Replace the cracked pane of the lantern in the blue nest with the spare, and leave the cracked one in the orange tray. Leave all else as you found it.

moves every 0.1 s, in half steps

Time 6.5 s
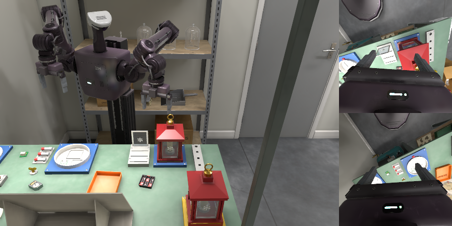C530 R369622514500600500594500465110e347554599 L487638498500600500593500464110e499567573

R499498504 L499498504
R499496504 L497494503
R499486501e503488494 L499486501e498488496
R499474501e501474496 L500474503e501474496
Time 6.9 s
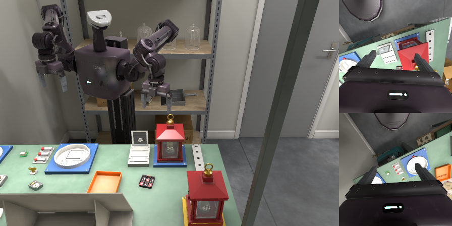C530 R369619514500600500594500465110e347553599 L487636498500600500593500464110e498566573

R499462504e501464496 L499462504e501464496
R499454504e503462497 L499452504e496458496
R499446504e506460497 L497446503e493454496
R497452503e504460496 L497452503e496456496
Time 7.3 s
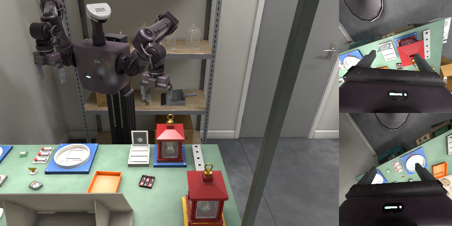C530 R369609515500600500594500465110e347544600 L487625498500600500593500464110e498557573

R499460501e501460496 L500458503e500460494
R500462503e501460496 L500460503e500460494
R499460504e501460496 L499458501e498460496
R499458504e501462496 L499456504e498460496
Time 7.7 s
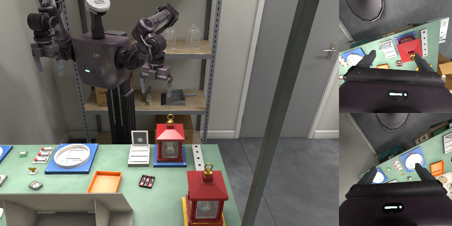C530 R369600514500600501594500465110e347535600 L487616498500600500593500464110e498547573

R497458503e501462496 L499458504e498460496
R497458503e501462496 L497458503e498460496
R499458504e503462494 L497458503e498460496
R499462504e501462493 L499460504e500462494
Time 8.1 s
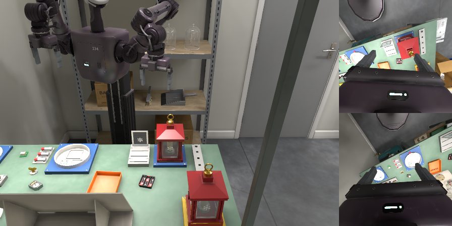C530 R369591514500600500594500465110e347526600 L487607498500600500593500464110e498538573

R499462504e500462494 L500460503e500462494
R499460504e501462496 L500458503e500460494
R497460503e501462496 L499460504e501460496
R497470503e498462493 L497470503e505464494
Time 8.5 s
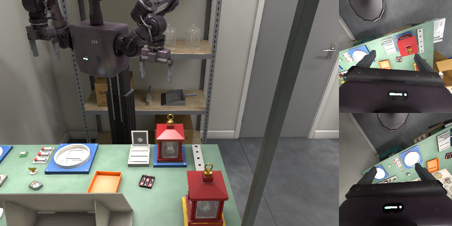C530 R369583514500600500594500465110e347517600 L487599498500600500593500464110e498530573

R499482504e498474493 L497482503e505476494
hold
hold
hold
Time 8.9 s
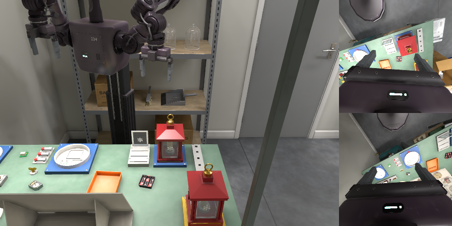C530 R369582514500600500594500465110e347514599 L487598498500600500593500464110e499527573

hold
hold
B500501500
B499505500
B498511500
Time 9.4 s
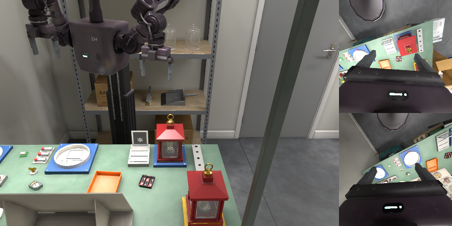C530 R370582514500600500594500465110e348514599 L488597498500600500593500464110e500527573

B496517500
B495523500
R506498503 B494529500
B493534499
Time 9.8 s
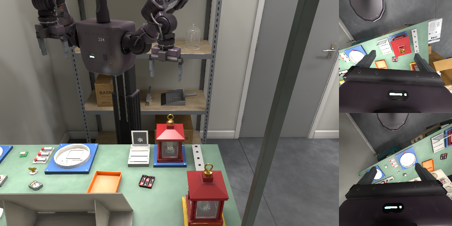C530 R382582513500600500594500465110e358514598 L500597496500600500593500464110e509527572

B492538499
B491543500
B490547500
B489550499
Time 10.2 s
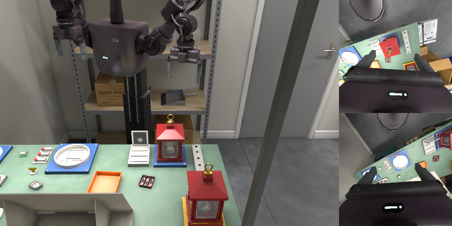C530 R401582509500600500593500464110e377514595 L519598492500600500593500464110e528527568

B489553499
B489555500
B489555500
B488555499
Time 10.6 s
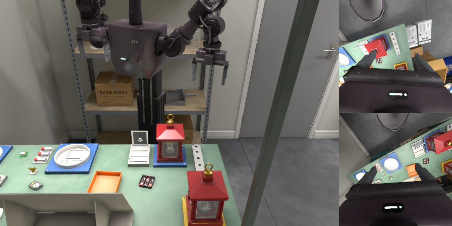C530 R426582505500600500593500464110e401514591 L544598488500600500593500464110e553527564

B488555499
B489555499
B489554500
B489551500
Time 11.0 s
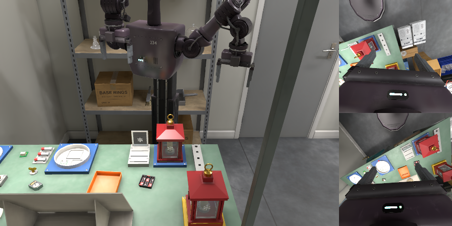C530 R450581502500600500593500464110e425514587 L568598484500600500593500464110e577527560

B490548500
B491545499
B492540499
B492535500
